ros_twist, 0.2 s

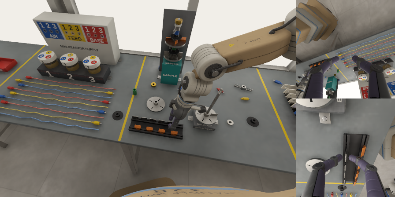R 352 -181 37, 7 17 -98, -91 40 1, 15, tips 0 -16 146, 0 16 146. L 337 309 269, 18 -18 -97, 71 70 0, 33, tips 0 25 146, 0 -25 147. Base. Head -14 52. Camera 93 -17 567, 60 -15 -79, -24 -97 0

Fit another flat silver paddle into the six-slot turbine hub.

right_twist: {linear: {x: 0.001, y: 0.004, z: -0.001}, angular: {x: 0.00, y: 0.00, z: 0.00}}
right_gripper: {position: 0.015}
right_thumb: {thumb_x: 0.000, thumb_y: 0.000, thumb_z: 0.000}
right_index: {index_x: 0.000, index_y: 0.000, index_z: 0.000}
left_twist: {linear: {x: 0.000, y: 0.000, z: 0.000}, angular: {x: 0.00, y: 0.00, z: 0.00}}
left_gripper: {position: 0.034}
left_thumb: {thumb_x: 0.000, thumb_y: 0.000, thumb_z: 0.000}
left_index: {index_x: 0.000, index_y: 0.000, index_z: 0.000}
cmd_vel: {linear: {x: 0.000, y: 0.000}, angular: {z: 0.00}}
head: {pan: 0.00, tilt: 0.00}
